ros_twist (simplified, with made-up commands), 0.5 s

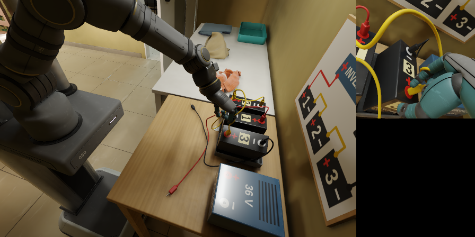R 554 209 150, 9 15 -98, 89 -46 1, 19, tips 13 17 104, 13 60 106, 6 37 63. Base. Camera 532 -217 545, -22 67 -71, 95 32 2

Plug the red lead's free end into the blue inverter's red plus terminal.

twist: {linear: {x: 0.002, y: -0.002, z: -0.001}, angular: {x: 0.00, y: 0.00, z: 0.00}}
gripper: {position: 0.020}
thumb: {thumb_x: 0.000, thumb_y: 0.000, thumb_z: 0.000}
index: {index_x: -0.001, index_y: 0.003, index_z: -0.002}
middle: {middle_x: 0.000, middle_y: 0.000, middle_z: 0.000}
cmd_vel: {linear: {x: 0.000, y: 0.000}, angular: {z: 0.000}}
